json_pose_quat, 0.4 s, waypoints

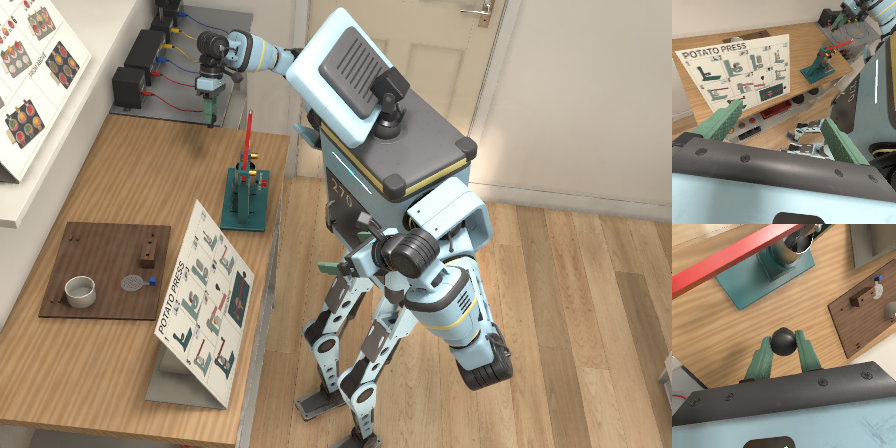R 236 -532 233, 20 29 -94, 69 64 34, 32. L 308 254 444, 16 -76 -62, -97 -25 5, 110. Base. Camera 974 1062 1533, -44 -57 -70, -84 54 10
{"right": {"position": [0.236, -0.532, 0.233], "rotation": [0.034, 0.388, 0.904, 0.173], "gripper": 0.032}, "left": {"position": [0.308, 0.254, 0.444], "rotation": [0.283, 0.720, -0.543, 0.328], "gripper": 0.110}, "base": [0.000, 0.000, 0.000]}

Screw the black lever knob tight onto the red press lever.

{"right": {"position": [0.100, -0.532, 0.314], "rotation": [0.002, 0.285, 0.958, 0.009], "gripper": 0.000}}
